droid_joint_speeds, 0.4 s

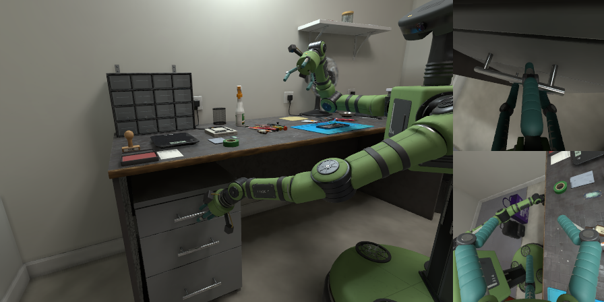R joints 85 44 -29 104 -71 90 -2, 449 -111 508, 27 79 -55, 94 -34 -3, 102. L joints 59 20 -68 40 60 -26 14, 752 184 19, 72 -21 -66, -17 -98 13, 43. Torso joints 429. Camera 385 865 483, 35 -90 -27, -94 -35 -3

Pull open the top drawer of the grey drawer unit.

[0.00, 0.00, 0.00, 0.00, 0.00, 0.00, 0.00, 0.00, 0.00, 0.00, 0.00, 0.00, 0.00, 0.00, 0.00, 1.00, 0.000]
